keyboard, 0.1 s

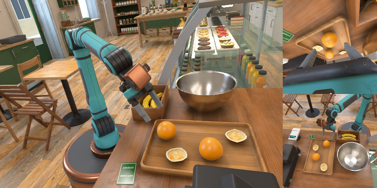R -7 381 602, 46 84 -28, 51 1 86, 90. Camera 1394, -6 45 89, 99 14 0

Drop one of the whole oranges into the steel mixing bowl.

> f1 s1
